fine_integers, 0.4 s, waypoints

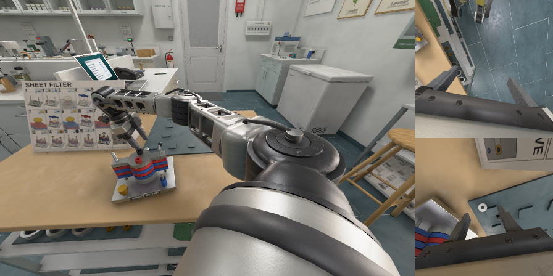R 540 -354 853, -23 -18 -96, 48 -88 5, 63. L 407 224 1171, 0 0 -100, 0 100 0, 110. Base. Head -62 36. Camera 81 -77 1213, 38 -71 -59, -88 -47 0
53958,-35387,85270,29068,7249,-4110,6349,40673,22360,117092,-42,-31386,20,11000,0,0,0,-10824,6294

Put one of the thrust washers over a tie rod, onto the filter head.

53906,-35321,82345,29030,7243,-4234,3549,40686,22353,117088,-40,-31384,18,11000,-2,2,1,-10818,6293
